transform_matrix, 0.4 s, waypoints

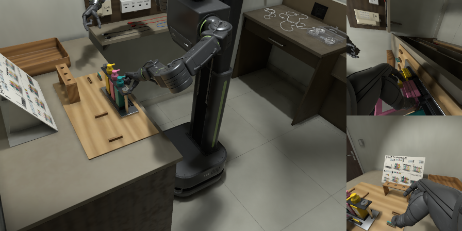R 444 -328 1060, 0 66 -75, 100 1 0, 35, tips 13 7 105, 13 72 106, 5 36 62, -9 34 55, -18 33 50. L 415 -23 863, 69 1 -72, -2 100 0, 26, tips 13 -12 104, 13 -65 105, 5 -38 54, -8 -36 48, -18 -34 44. Base. Camera 818 1045 1698, -41 -63 -66, -86 51 4
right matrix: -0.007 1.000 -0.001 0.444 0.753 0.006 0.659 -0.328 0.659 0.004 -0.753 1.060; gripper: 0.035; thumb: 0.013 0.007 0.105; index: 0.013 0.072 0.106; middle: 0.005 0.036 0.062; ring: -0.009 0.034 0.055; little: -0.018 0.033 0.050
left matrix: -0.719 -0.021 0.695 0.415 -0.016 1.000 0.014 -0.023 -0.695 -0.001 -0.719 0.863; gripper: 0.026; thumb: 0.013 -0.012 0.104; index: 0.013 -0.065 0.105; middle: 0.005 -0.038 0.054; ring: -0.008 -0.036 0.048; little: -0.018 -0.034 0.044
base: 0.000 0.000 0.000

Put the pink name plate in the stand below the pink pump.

right middle: 0.005 0.037 0.062; little: -0.018 0.033 0.049
left matrix: -0.705 -0.021 0.709 0.415 -0.022 1.000 0.008 -0.022 -0.709 -0.010 -0.705 0.855; gripper: 0.011; thumb: 0.013 -0.019 0.104; index: 0.014 -0.057 0.104; little: -0.018 -0.034 0.045
